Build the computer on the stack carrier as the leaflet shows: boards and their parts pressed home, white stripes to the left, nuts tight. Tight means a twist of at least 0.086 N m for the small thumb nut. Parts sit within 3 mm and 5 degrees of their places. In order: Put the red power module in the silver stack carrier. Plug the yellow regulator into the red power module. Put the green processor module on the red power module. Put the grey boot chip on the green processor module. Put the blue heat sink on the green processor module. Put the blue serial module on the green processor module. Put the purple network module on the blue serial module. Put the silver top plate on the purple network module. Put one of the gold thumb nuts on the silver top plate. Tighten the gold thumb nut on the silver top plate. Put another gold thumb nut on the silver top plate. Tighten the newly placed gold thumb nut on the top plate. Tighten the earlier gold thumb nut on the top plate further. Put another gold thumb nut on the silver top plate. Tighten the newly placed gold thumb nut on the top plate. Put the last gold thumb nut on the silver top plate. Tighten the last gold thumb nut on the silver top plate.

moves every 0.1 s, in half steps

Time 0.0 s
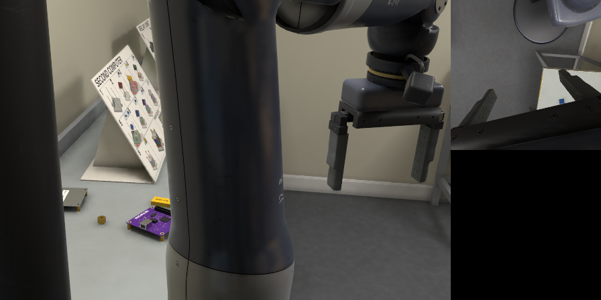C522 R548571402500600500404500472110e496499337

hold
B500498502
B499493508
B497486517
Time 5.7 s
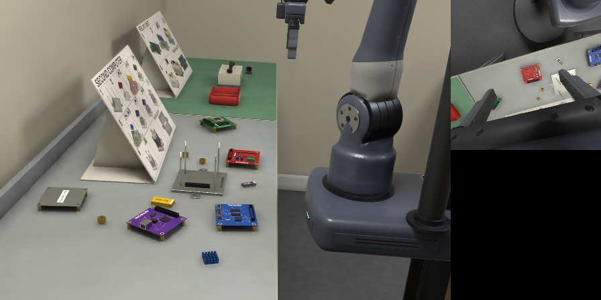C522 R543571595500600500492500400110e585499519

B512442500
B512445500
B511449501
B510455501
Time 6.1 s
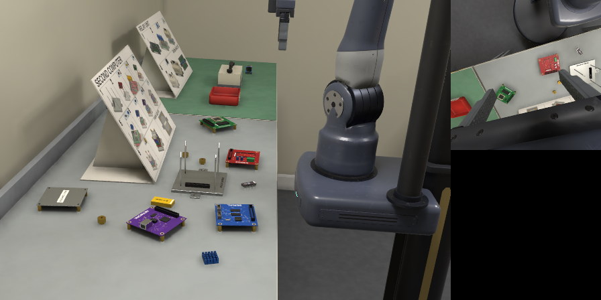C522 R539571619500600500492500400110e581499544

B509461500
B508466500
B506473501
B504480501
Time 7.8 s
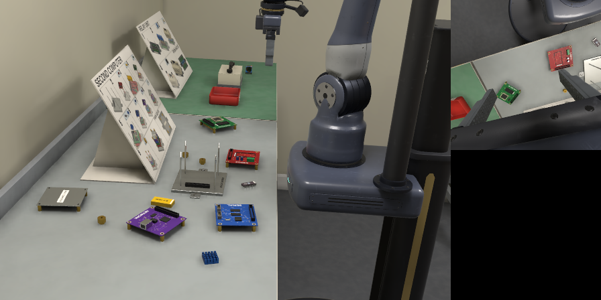C522 R532587625500600500492500400110e580499563

R471592441
R471592441498502501500
R471592441
R471592441
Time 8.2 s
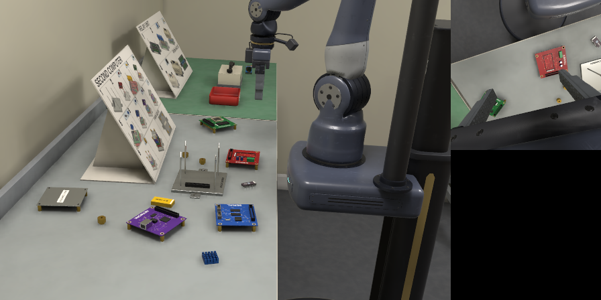C522 R526607612500600500491500400110e577498569

R469592443
R471590444500502500500
R472588446
R474580449
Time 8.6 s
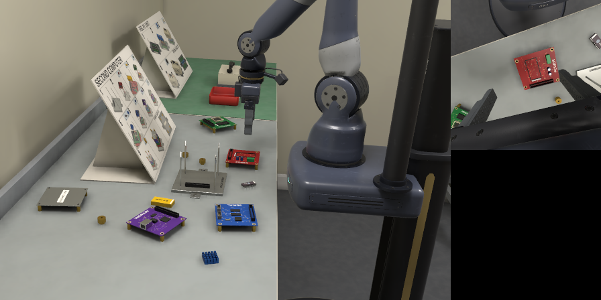C522 R519628599501600500490501401110e561499578

R482556465
R489534480
R495516491
hold
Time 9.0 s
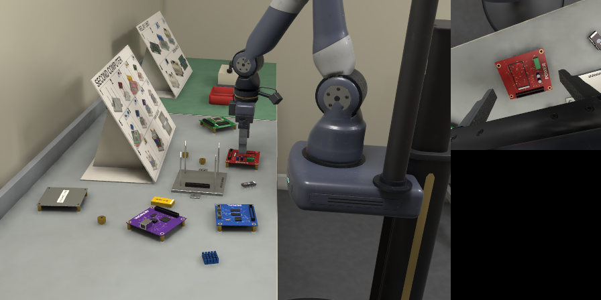C522 R517637594501600500490500401110e550502581

hold
hold
hold
R500508500
R501520502
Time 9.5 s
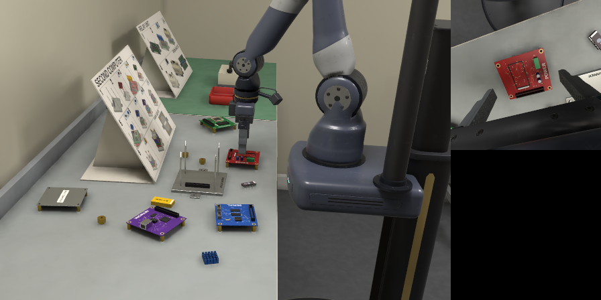C522 R517637594500600500490500401110e549502581

R503534503500502500500
R501544504
R501538502
R500524500
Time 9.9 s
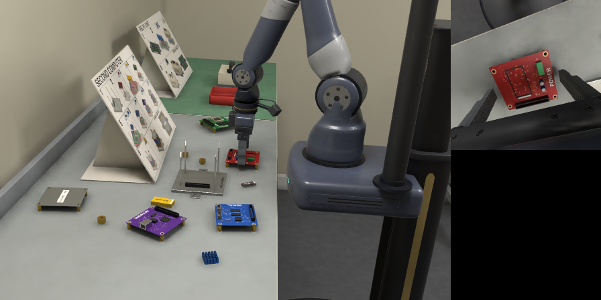C522 R517646594501600500489500401110e539506585

R500510500
hold
hold
R500500500498500501474
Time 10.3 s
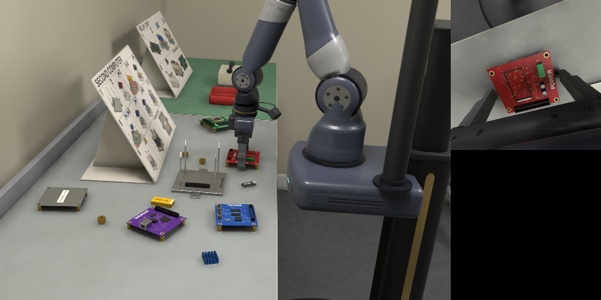C522 R517647594500600500489500401110e538507586

hold
hold
hold
hold
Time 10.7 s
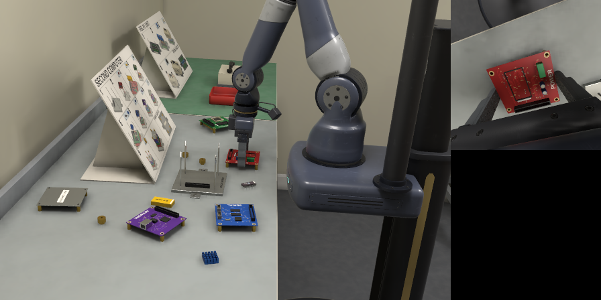C522 R517647594500600499489499401095e538507586

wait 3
R500488500
R500470500
R499446498500496500500
R495424494500492500500
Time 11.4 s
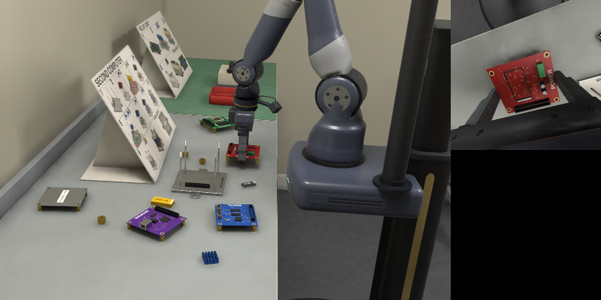C522 R516640594500600500490499400095e546504583

R487412480500476500500
R474410464500458500500
R462420449500440500500
R453428438500426500500
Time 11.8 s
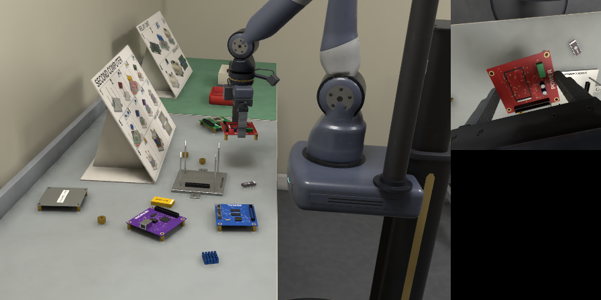C522 R512624588500600500513500401095e564499574

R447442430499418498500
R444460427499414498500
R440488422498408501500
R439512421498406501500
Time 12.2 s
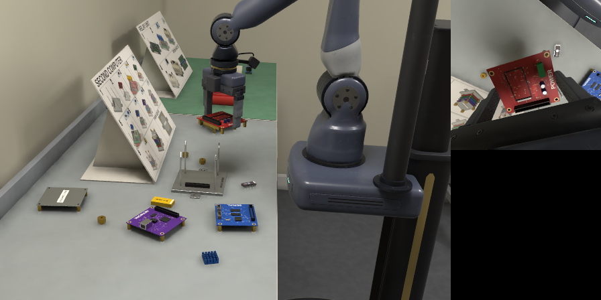C522 R499613570500600501576500435095e563499571

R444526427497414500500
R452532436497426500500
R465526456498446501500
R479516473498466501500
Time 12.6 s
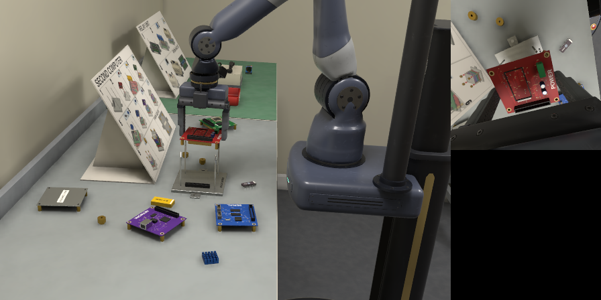C522 R489618557501600500599500485095e549502567

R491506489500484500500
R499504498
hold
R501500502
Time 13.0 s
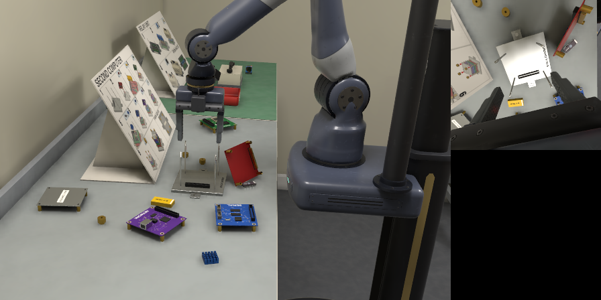C522 R487619555501600500600499492084e547502566

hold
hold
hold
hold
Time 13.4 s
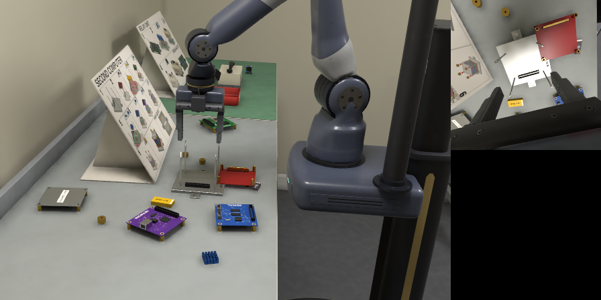C522 R487619555501600500600499492084e547502566

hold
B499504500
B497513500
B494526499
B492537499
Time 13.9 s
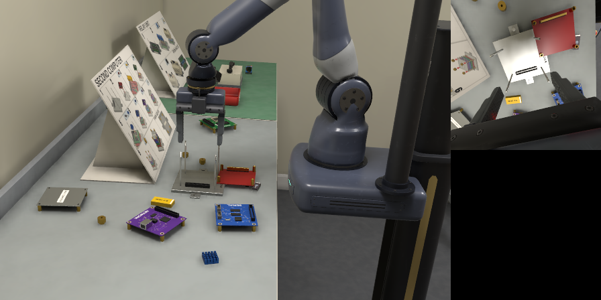C522 R488619550501600500600499492084e548502561

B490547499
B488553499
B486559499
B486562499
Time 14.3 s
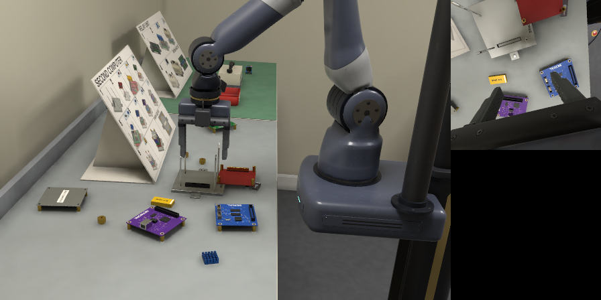C522 R491619526501600500600499491084e551502537

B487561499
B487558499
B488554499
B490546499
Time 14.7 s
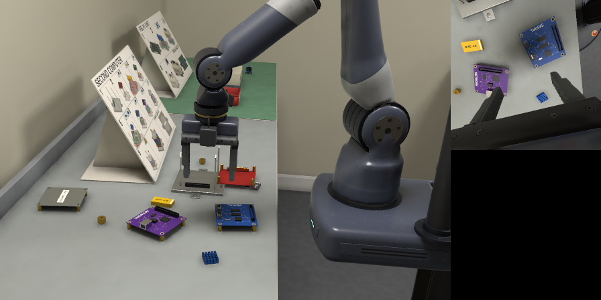C522 R495619500501600500600500491084e555502511

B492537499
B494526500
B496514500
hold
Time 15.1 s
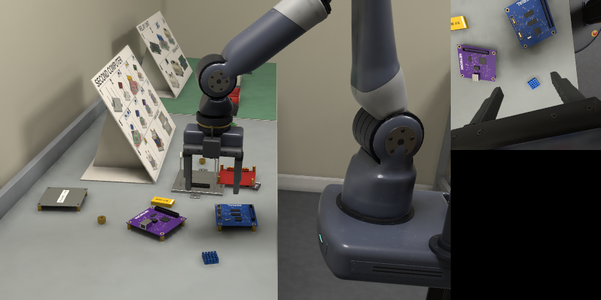C522 R497619488501600500600500491084e556502499

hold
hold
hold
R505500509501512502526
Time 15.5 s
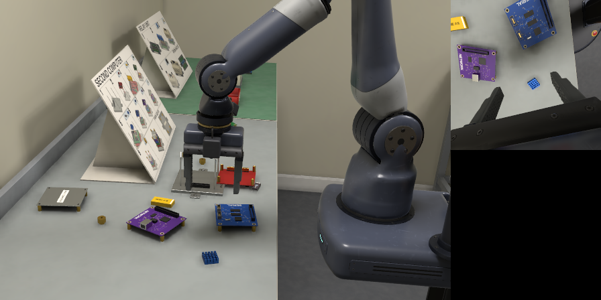C522 R497619488501600500600499491084e556502499

R508498522500528503500
R513498538499550506500
R515498554499572508500
R521500565497586512500
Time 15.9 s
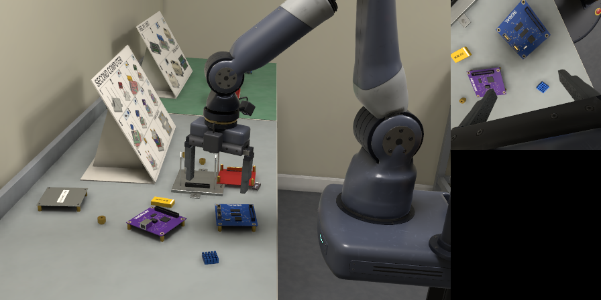C522 R499619496497600500589503455110e560501501

R522498569496594514500
R522498572493596511500
R522500572490596510500
R522500572489598512500
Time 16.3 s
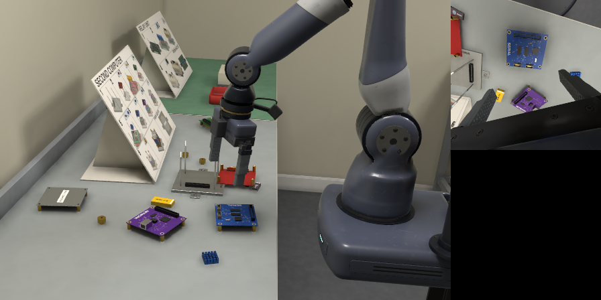C522 R504619511488599500536505407110e568499505

R522498569489596512500
R522498572487598513500
R522498569484596513500
R522498569482594512500
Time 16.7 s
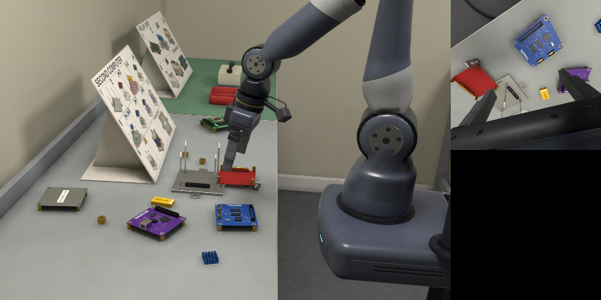C522 R508619527479598502463494407110e573499507

R522500572480594513500
R522500572477594513500
R522502569474594516500
R519506562473590517500
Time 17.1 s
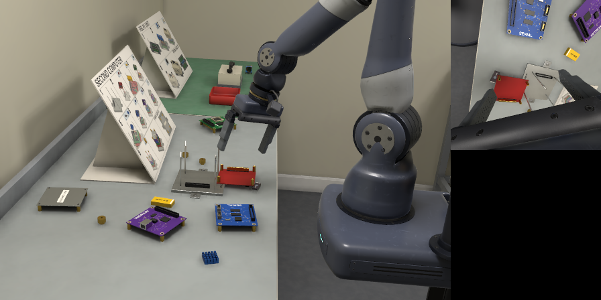C522 R513619542470595502413474458110e575499510

R517510556471588518500
R512514547471584521500
R508520542468584523500
R505526532464578526500
